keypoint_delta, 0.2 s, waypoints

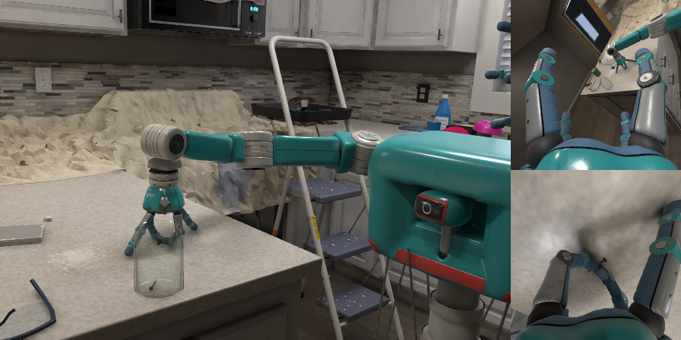R -175 373 971, 1 100 0, -83 0 55, 0, tips 0 -5 111, 96 0 109, 0 7 111, -95 0 110. L 375 5 766, -96 7 26, 26 -2 97, 126, tips 0 73 123, 73 0 123, 0 -73 123, -73 0 123. Camera 372, 1 21 98, 100 -4 0

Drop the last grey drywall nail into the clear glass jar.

R500497500500500500500500500t500501498i495500504m500495496r506500504 L500500500
